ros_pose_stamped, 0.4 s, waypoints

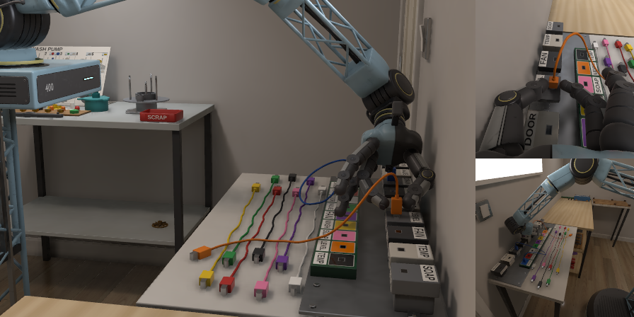R 891 -204 84, 2 -83 -56, -100 -2 -2, 20, tips 0 -24 176, 30 95 176, 0 19 178, -30 94 176. Base. Camera 799 -1276 394, -17 96 -22, 98 17 0
pose: {position: {x: 0.8913, y: -0.2039, z: 0.0840}, orientation: {x: 0.628, y: -0.623, z: 0.338, w: 0.322}}
gripper: {position: 0.0200}
thumb: {thumb_x: 0.0000, thumb_y: -0.0239, thumb_z: 0.1758}
index: {index_x: 0.0303, index_y: 0.0951, index_z: 0.1757}
middle: {middle_x: 0.0000, middle_y: 0.0193, middle_z: 0.1777}
ring: {ring_x: -0.0303, ring_y: 0.0942, ring_z: 0.1763}
base: {forward: 0.0000, left: 0.0000, turn_left: 0.000}

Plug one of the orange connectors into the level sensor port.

pose: {position: {x: 0.8942, y: -0.2075, z: 0.0875}, orientation: {x: 0.622, y: -0.625, z: 0.351, w: 0.315}}
gripper: {position: 0.0243}
thumb: {thumb_x: 0.0000, thumb_y: -0.0273, thumb_z: 0.1759}
index: {index_x: 0.0303, index_y: 0.0946, index_z: 0.1763}
middle: {middle_x: 0.0000, middle_y: 0.0197, middle_z: 0.1777}
ring: {ring_x: -0.0303, ring_y: 0.0943, ring_z: 0.1762}
base: {forward: 0.0001, left: 0.0000, turn_left: 0.000}
